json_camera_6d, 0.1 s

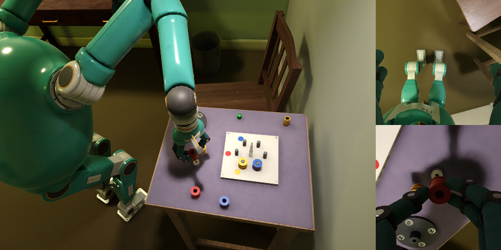R 15 82 804, 13 58 81, -89 43 -17, 18, tips 0 -18 145, 12 17 146, -12 17 147. L -215 -386 1009, 13 58 80, 79 43 -43, 126, tips 0 75 145, 12 -74 147, -12 -74 147. Base. Camera 768, -13 -58 -80
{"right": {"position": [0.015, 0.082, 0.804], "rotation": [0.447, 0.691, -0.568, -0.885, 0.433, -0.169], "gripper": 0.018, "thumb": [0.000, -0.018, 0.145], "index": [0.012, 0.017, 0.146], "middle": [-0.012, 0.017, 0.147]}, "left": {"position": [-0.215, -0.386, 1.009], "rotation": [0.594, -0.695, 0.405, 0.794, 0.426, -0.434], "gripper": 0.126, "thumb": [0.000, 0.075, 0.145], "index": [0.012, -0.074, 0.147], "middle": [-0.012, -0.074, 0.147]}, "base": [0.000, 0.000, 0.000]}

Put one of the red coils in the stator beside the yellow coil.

{"right": {"position": [0.062, 0.068, 0.794], "rotation": [0.400, 0.713, -0.576, -0.908, 0.396, -0.139], "gripper": 0.004, "thumb": [0.000, -0.005, 0.140], "index": [0.012, 0.008, 0.143], "middle": [-0.012, 0.006, 0.143]}, "left": {"position": [-0.214, -0.385, 1.009], "rotation": [0.594, -0.694, 0.405, 0.794, 0.426, -0.434], "gripper": 0.126, "thumb": [0.000, 0.075, 0.145], "index": [0.012, -0.074, 0.147], "middle": [-0.012, -0.074, 0.147]}, "base": [0.000, 0.000, 0.000]}
